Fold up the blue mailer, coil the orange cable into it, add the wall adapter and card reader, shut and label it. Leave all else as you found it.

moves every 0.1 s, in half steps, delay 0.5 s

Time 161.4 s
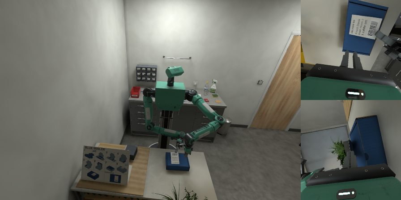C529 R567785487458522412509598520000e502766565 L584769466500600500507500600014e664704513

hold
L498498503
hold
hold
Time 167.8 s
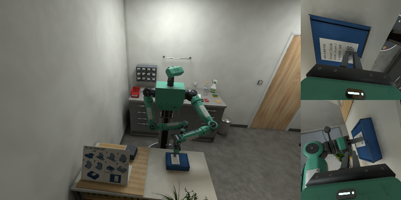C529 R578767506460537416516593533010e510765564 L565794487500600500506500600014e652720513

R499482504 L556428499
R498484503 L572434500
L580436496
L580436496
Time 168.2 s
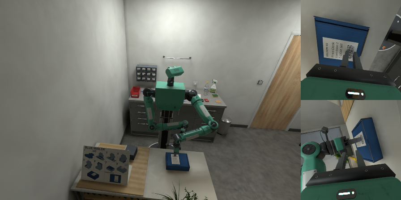C529 R578765506460537416516593534030e510765564 L567785486499600500507500600014e654716513

L580436496
L574442497
L549460499
hold
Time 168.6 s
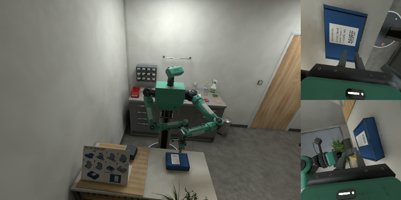C529 R578762506460537416516593533030e510764563 L580773486499600500507500600040e667708516

hold
R497498501
hold
hold
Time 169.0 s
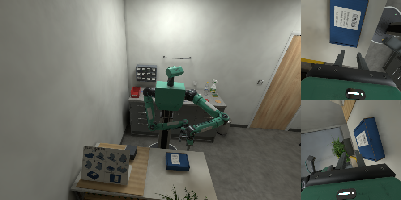C529 R578762506460537416516593533030e510764563 L595762485499600500507500600040e679701522

R499498504 L502498504
R499498504 L503498502
R499498504
L499498502
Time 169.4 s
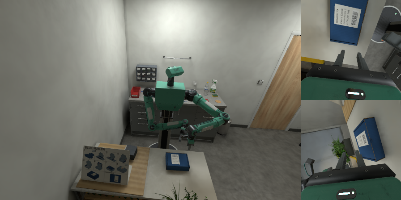C529 R578762506460537416516593533030e510764563 L594762485499600500507500600040e679701522

hold
hold
hold
hold
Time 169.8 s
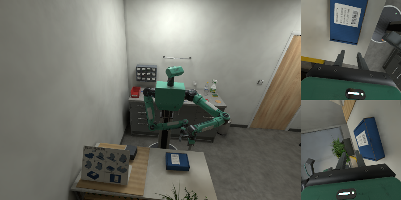C529 R578762506460537416516593533030e511764563 L595762485499600500507500600040e680701523

hold
hold
hold
hold
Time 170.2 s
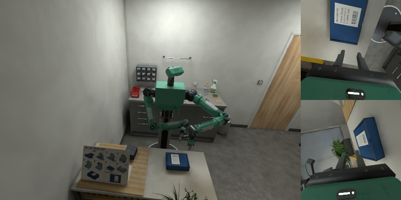C529 R578762506460537416516593533030e511764563 L595762485499600500507500600040e680701523

hold
hold
hold
hold
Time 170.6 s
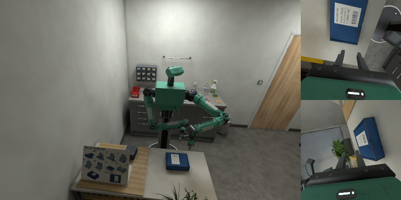C529 R578762506460537416516593533030e511764563 L595762485499600500507500600040e680701523

done
